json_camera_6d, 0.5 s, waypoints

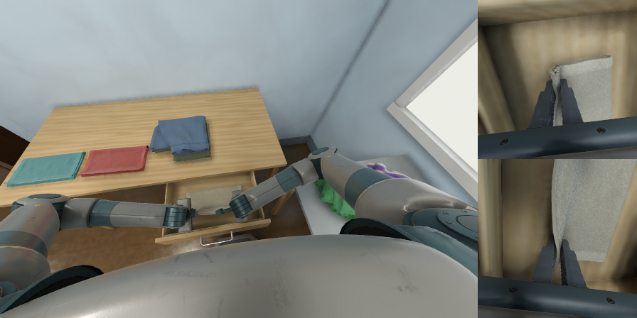R -4 240 817, -5 28 96, -15 -95 27, 12. L -231 271 797, -4 28 96, -16 -95 27, 12. Base. Head -9 57. Camera 1524, 0 -54 -84
{"right": {"position": [-0.004, 0.240, 0.817], "rotation": [-0.987, 0.132, -0.087, -0.151, -0.951, 0.271], "gripper": 0.012}, "left": {"position": [-0.231, 0.271, 0.797], "rotation": [-0.987, 0.137, -0.085, -0.155, -0.949, 0.274], "gripper": 0.012}, "base": [0.000, 0.000, 0.000], "head": [-0.151, 1.001]}

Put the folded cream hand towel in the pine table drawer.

{"right": {"position": [-0.003, 0.246, 0.819], "rotation": [-0.988, 0.130, -0.087, -0.151, -0.945, 0.291], "gripper": 0.007}, "left": {"position": [-0.231, 0.277, 0.800], "rotation": [-0.987, 0.138, -0.084, -0.157, -0.943, 0.293], "gripper": 0.007}, "base": [0.000, 0.000, 0.000], "head": [-0.151, 1.000]}
